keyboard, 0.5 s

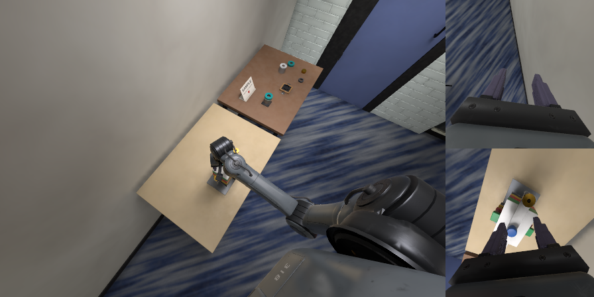R -4 787 266, 0 100 0, -100 0 -8, 54. L -674 601 -452, -51 76 -41, -62 0 78, 54. Base. Head -41 65. Camera 1019, 0 91 42, 100 0 0

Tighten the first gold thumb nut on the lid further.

R> d37 r2 w65 q54
